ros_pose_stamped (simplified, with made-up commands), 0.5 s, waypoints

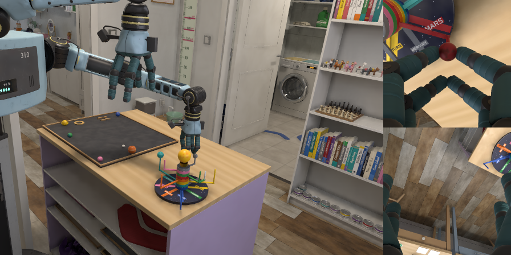R 563 -93 1218, 0 0 -100, 0 100 0, 112, tips 19 -66 131, 19 66 131, -19 66 131, -19 -66 131. L 600 314 894, 0 0 -100, -56 83 0, 14, tips 18 16 130, 19 -15 130, -19 -6 128, -19 7 128. Base. Camera 889 -736 1400, -25 90 -35, 95 30 9
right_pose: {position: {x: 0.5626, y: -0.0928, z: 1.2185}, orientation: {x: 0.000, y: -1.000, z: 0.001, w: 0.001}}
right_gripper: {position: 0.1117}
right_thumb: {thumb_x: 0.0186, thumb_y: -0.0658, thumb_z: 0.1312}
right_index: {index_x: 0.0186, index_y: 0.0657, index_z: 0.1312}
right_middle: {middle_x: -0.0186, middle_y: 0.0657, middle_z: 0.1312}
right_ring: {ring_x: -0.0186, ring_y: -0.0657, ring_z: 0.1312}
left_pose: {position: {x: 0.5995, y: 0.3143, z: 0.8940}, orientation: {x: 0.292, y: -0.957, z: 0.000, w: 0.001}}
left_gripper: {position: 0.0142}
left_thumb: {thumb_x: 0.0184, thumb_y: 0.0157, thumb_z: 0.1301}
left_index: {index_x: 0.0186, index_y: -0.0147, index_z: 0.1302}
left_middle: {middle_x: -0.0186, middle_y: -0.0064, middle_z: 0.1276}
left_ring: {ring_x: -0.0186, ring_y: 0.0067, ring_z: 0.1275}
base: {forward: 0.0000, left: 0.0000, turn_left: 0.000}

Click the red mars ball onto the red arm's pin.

right_pose: {position: {x: 0.5631, y: -0.0931, z: 1.2182}, orientation: {x: 0.000, y: -1.000, z: 0.001, w: 0.001}}
left_pose: {position: {x: 0.5999, y: 0.3143, z: 0.8935}, orientation: {x: 0.292, y: -0.956, z: 0.000, w: 0.001}}
left_gripper: {position: 0.0190}
left_thumb: {thumb_x: 0.0183, thumb_y: 0.0182, thumb_z: 0.1303}
left_index: {index_x: 0.0186, index_y: -0.0164, index_z: 0.1303}
left_middle: {middle_x: -0.0186, middle_y: -0.0090, middle_z: 0.1280}
left_ring: {ring_x: -0.0186, ring_y: 0.0089, ring_z: 0.1277}
base: {forward: -0.0001, left: 0.0000, turn_left: 0.000}
